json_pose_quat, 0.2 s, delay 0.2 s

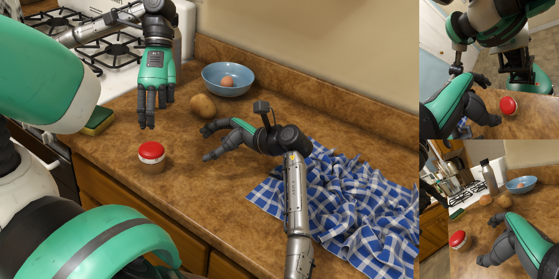R 498 -13 75, -54 64 -55, 77 64 -1, 79, tips 15 0 124, 23 94 126, 6 94 125, -10 40 66, -21 39 60. L 413 86 165, 0 0 -100, 79 62 0, 76, tips 15 -1 124, 24 -92 126, 6 -92 125, -10 -40 66, -21 -39 59. Camera -64 -413 635, 64 45 -62, 61 -79 7
{"right": {"position": [0.498, -0.013, 0.075], "rotation": [0.429, -0.374, -0.798, -0.197], "gripper": 0.079, "thumb": [0.015, 0.000, 0.124], "index": [0.023, 0.094, 0.126], "middle": [0.006, 0.094, 0.125], "ring": [-0.010, 0.040, 0.066], "little": [-0.021, 0.039, 0.060]}, "left": {"position": [0.413, 0.086, 0.165], "rotation": [0.000, 0.437, 0.899, 0.002], "gripper": 0.076, "thumb": [0.015, -0.001, 0.124], "index": [0.024, -0.092, 0.126], "middle": [0.006, -0.092, 0.125], "ring": [-0.010, -0.040, 0.066], "little": [-0.021, -0.039, 0.059]}}

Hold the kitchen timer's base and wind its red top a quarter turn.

{"right": {"position": [0.501, -0.016, 0.075], "rotation": [0.428, -0.375, -0.799, -0.196], "index": [0.024, 0.094, 0.126]}, "left": {"position": [0.413, 0.086, 0.164], "middle": [0.006, -0.093, 0.125], "ring": [-0.010, -0.041, 0.066], "little": [-0.021, -0.039, 0.060]}}
